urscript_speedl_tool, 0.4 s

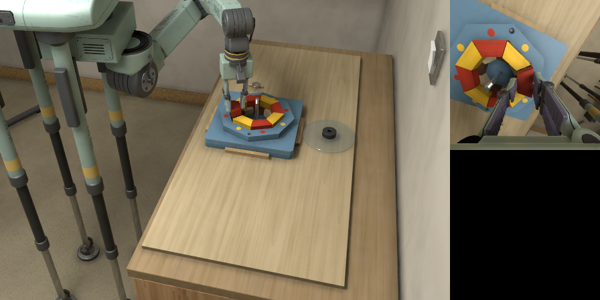R 27 804 1149, -1 100 0, -99 -1 -15, 29. Base. Camera 1771, 0 65 76, 100 0 0

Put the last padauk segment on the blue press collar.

speedl(in_tool([0.000, -0.005, 0.023, 0.00, 0.00, 0.00]), a=5)
rq_move(211)
set_base([0.000, 0.000, 0.000])
